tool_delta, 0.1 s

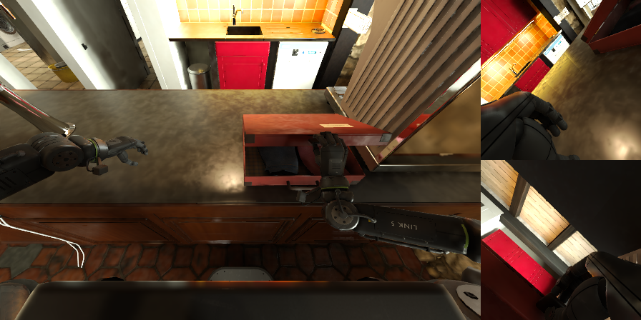R 220 331 328, 0 26 96, 0 -96 26, 13, tips 13 26 105, 18 52 106, 3 52 105, -10 53 102, -23 54 92. L -341 423 340, 7 98 16, -41 17 -90, 32, tips 13 -17 105, 17 -62 105, 3 -62 105, -10 -62 102, -23 -64 92. Base. Head 0 52. Camera 556, 0 79 62, 100 0 0

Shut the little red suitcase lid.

R500476495496500500498t501503499i500500500m500501500r500500500l500500500 L500500500500500500499t500501500i500500500m500499500l500500500 B500500500
